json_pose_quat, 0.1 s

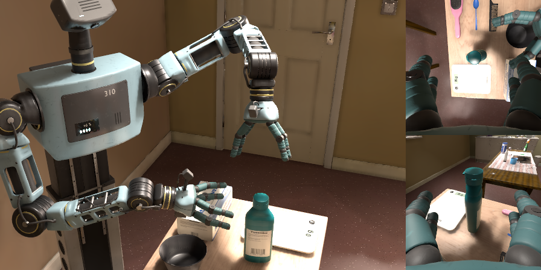R 470 168 1073, 53 82 -21, 84 -54 0, 112, tips 19 -66 131, 19 66 131, -19 66 131, -19 -66 131. L 507 256 1217, 27 -21 -94, -85 -52 -12, 112, tips 19 66 131, 19 -67 131, -19 -66 131, -19 66 131. Camera 1217 -472 1795, -70 54 -46, 61 79 -1
{"right": {"position": [0.470, 0.168, 1.073], "rotation": [0.300, -0.683, -0.374, -0.552], "gripper": 0.112, "thumb": [0.019, -0.066, 0.131], "index": [0.019, 0.066, 0.131], "middle": [-0.019, 0.066, 0.131], "ring": [-0.019, -0.066, 0.131]}, "left": {"position": [0.507, 0.256, 1.217], "rotation": [0.027, 0.855, -0.489, 0.171], "gripper": 0.112, "thumb": [0.019, 0.066, 0.131], "index": [0.019, -0.067, 0.131], "middle": [-0.019, -0.066, 0.131], "ring": [-0.019, 0.066, 0.131]}}

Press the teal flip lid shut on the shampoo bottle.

{"right": {"position": [0.468, 0.166, 1.076], "rotation": [0.301, -0.682, -0.374, -0.552]}, "left": {"gripper": 0.111, "index": [0.019, -0.067, 0.132]}}
